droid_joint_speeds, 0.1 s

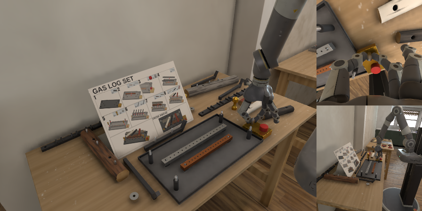R joints 0 26 -28 134 21 28 67, 401 -166 55, 0 -1 -100, -57 -82 1, 9, tips 0 -17 174, 30 95 176, 0 15 177, -30 96 176. Torso joints 755. Base. Camera 114 653 644, 62 -57 -54, -70 -71 -6

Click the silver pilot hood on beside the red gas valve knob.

[-0.02, 0.00, -0.01, -0.02, -0.02, 0.02, 0.01, 1.00, 0.000, -0.169, 0.102, 0.000, 0.000, 0.000, 0.000, 0.261, 0.191, 0.000, 0.000, 0.000, 0.001, 0.000, 0.000, 0.00]
